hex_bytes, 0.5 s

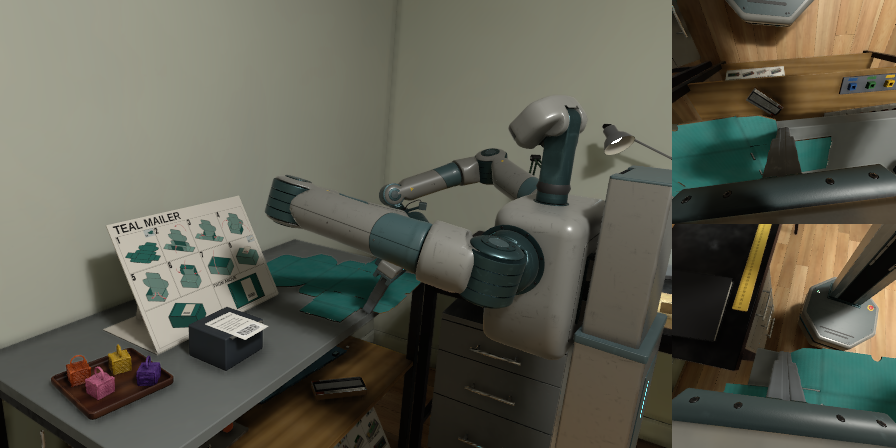R 293 573 1566, 38 91 -18, -47 2 -88, 0. L 115 573 1261, -38 91 18, -47 -2 -88, 0. Camera 1369, 1 27 96, 100 -5 0

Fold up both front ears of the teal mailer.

7C575679F8008007FFFFF79E74B7F18008007FFFF5
